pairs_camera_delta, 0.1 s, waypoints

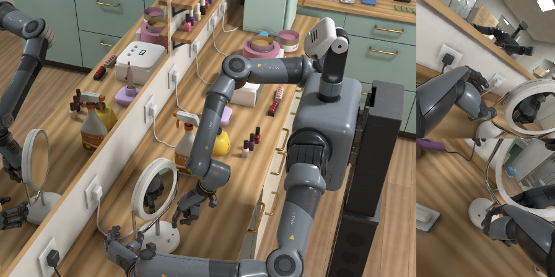R -46 271 1778, 17 79 59, -97 4 23, 0, tips 35 78 94, 30 110 121, 6 40 65, -13 37 59. L -232 277 1605, 13 -37 92, 99 13 -9, 50, tips 17 -14 124, 27 -79 125, 6 -80 124, -16 -80 121. Camera 1423, 3 -78 -62

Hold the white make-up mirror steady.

R: position x=-2 y=+3 z=+2 grip=+1 thumb thumb_x=+0 thumb_y=+0 thumb_z=+0 index index_x=+0 index_y=+0 index_z=+0 middle middle_x=+0 middle_y=+0 middle_z=+0 ring ring_x=+0 ring_y=+0 ring_z=+1 | L: position x=+4 y=-7 z=+16 rotation rx=+0.0 ry=+0.0 rz=+0.0 grip=-8 thumb thumb_x=+0 thumb_y=-4 thumb_z=+0 index index_x=+0 index_y=+5 index_z=+0 middle middle_x=+0 middle_y=+5 middle_z=+0 ring ring_x=+0 ring_y=+5 ring_z=+0
